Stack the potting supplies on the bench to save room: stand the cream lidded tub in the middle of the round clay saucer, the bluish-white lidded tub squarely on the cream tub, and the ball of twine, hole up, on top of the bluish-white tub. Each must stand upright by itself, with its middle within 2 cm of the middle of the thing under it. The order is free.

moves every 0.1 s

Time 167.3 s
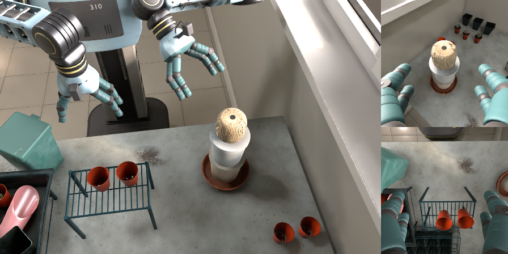C555 R441643369500600500599500514112t519434631i519566631m481566631r481434631e377603410 L506639388557561445430500428098t519557631i519443631m481443631r481557631e537619459

hold
hold
hold
hold
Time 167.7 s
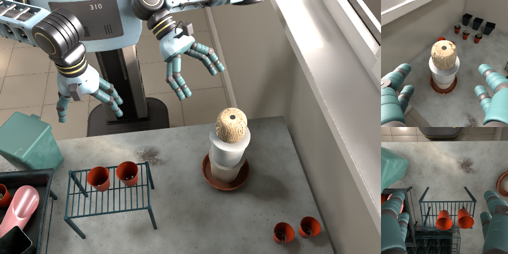C555 R441643369500600500599500514112t519434631i519566631m481566631r481434631e377603410 L506639388557561445430500428098t519557631i519443631m481443631r481557631e537619459

done
